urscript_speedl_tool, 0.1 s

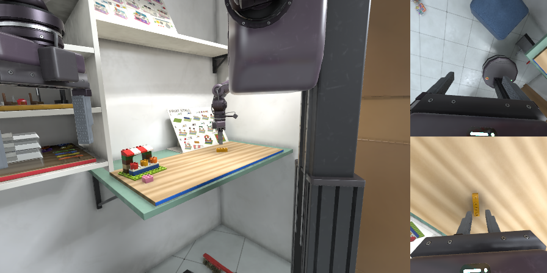R 79 231 1116, 0 100 0, 4 0 -100, 30. L -203 48 253, 0 100 0, 19 0 98, 110. Base. Camera 308, -1 17 98, 100 4 0

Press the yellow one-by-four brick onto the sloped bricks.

speedl(in_tool([0.029, -0.025, 0.046, 0.00, -0.03, 0.04]), a=5) # right
rq_move(186) # right
speedl(in_tool([0.003, 0.002, 0.000, 0.00, 0.00, 0.00]), a=5) # left
rq_move(0) # left
set_base([0.000, 0.000, 0.00])
